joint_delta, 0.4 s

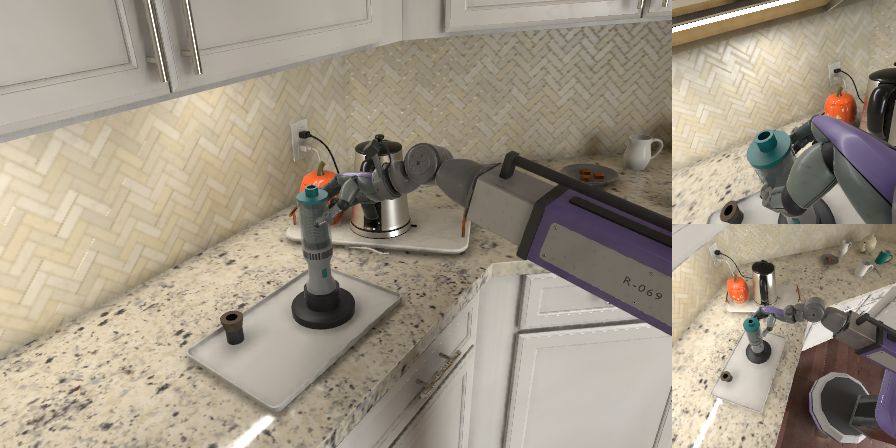R joints -11 102 77 23 -43 41, 745 234 1134, 26 77 -59, 95 -31 1, 54, tips 19 13 122, 21 82 123, 3 81 123, -13 74 119, -28 100 99. Torso joints 624. Camera 11 668 1535, 75 -49 -45, -57 -82 -6

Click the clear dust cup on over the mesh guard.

R504501499504496497505t500497500i500504500m500504500r500504500l500502499
